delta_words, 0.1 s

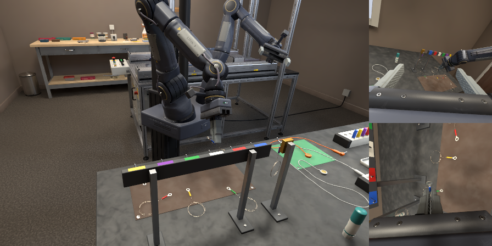R 109 358 587, 4 81 -59, -43 54 72, 3. L 390 169 959, -29 7 -95, -91 -32 25, 110. Camera 525, 1 46 89, 100 -2 0

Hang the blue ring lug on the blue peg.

R right 11 up 10 near 9 tipnear 2 ccw 20 tipleft 11 close 3 L right 0
